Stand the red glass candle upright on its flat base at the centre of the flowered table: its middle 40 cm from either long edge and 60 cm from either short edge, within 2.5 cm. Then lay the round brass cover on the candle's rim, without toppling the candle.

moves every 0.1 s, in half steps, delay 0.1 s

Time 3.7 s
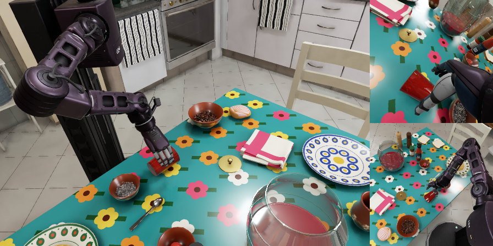C539 R467654403490596527565527429081t513490603i518589604m503590605r489590602l476588586e416567367

R501556513481494519500
R500548512484494517500
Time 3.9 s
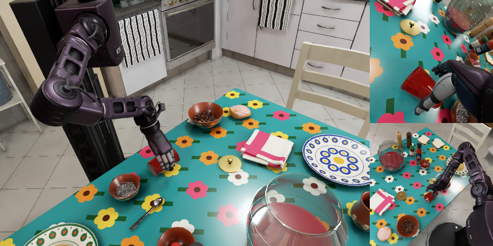C539 R467660404482596521565527429081t513490603i518589604m503590605r489590602l476588586e421574368

R502536511488494512500
R502526508492496510500
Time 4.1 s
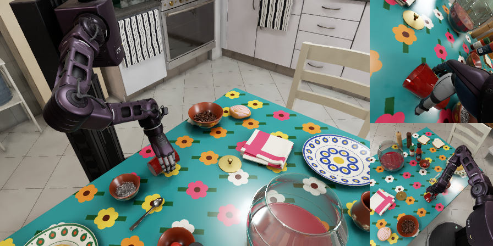C539 R467665405477596515565527429081t513490603i518589604m503590605r489590602l476588586e425580369

R500514504
hold
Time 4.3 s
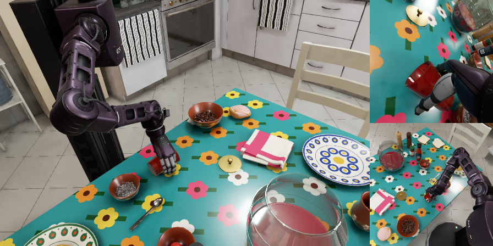C539 R467667405474596513565527429081t513490603i518589604m503590605r489590602l476588586e427584370

hold
hold
Rt500511501i500489501m500488500r500488500l500491504
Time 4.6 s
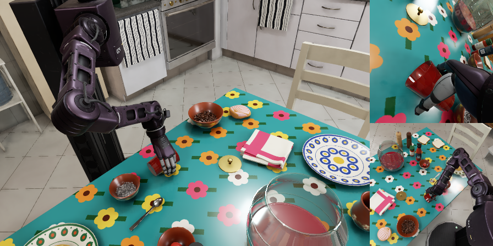C539 R467668405474596512565527429081t513490603i518589604m503590605r489590602l476588586e427585370

Ri500488501
Rt500513501i500487501m500488500r500489500l500493504
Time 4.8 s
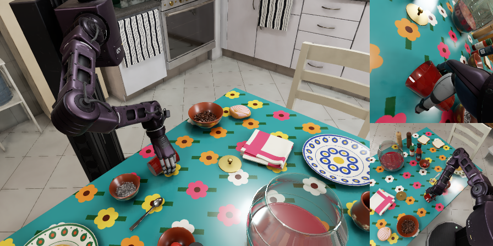C539 R467668405474596512565527429076t513495604i518583606m503584605r490584602l476583588e427585370

Rt500511500i500489500m500488500r500489500l501493503
Rt500512500i500489500m500488500r500488500l501489502
